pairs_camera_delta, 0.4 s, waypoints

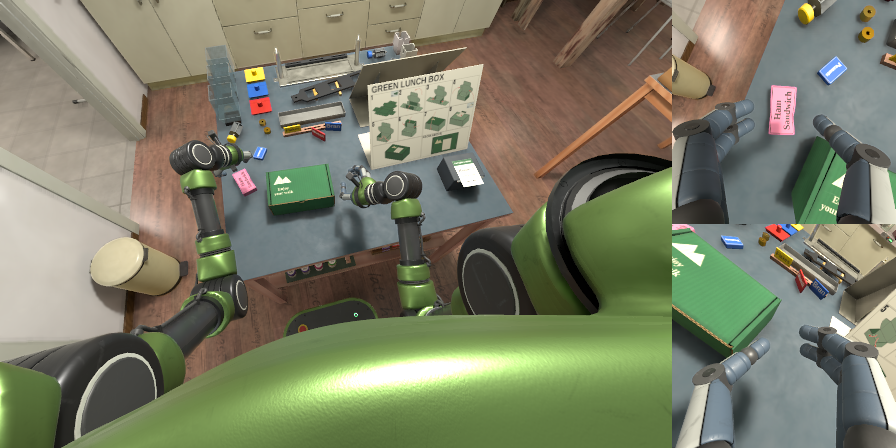R 42 -146 810, -36 -47 81, 64 -75 -15, 32, tips 0 -24 145, 12 25 146, -12 25 146. L -343 -197 830, -25 -3 97, 86 -47 21, 65, tips 0 42 145, 12 -41 147, -12 -41 147. Base. Camera 821, 0 -41 -91

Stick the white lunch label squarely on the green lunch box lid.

R: position x=+134 y=-25 z=+19 rotation rx=+15.4 ry=+8.3 rz=-4.5 grip=-18 thumb thumb_x=+0 thumb_y=+14 thumb_z=-3 index index_x=+0 index_y=-11 index_z=-2 middle middle_x=+0 middle_y=-11 middle_z=-2 | L: position x=+0 y=+0 z=+0 grip=+1 thumb thumb_x=+0 thumb_y=+0 thumb_z=+0 index index_x=+0 index_y=+0 index_z=+0 middle middle_x=+0 middle_y=+0 middle_z=+0 | base forward=+0 left=+0 turn_left=+0.0
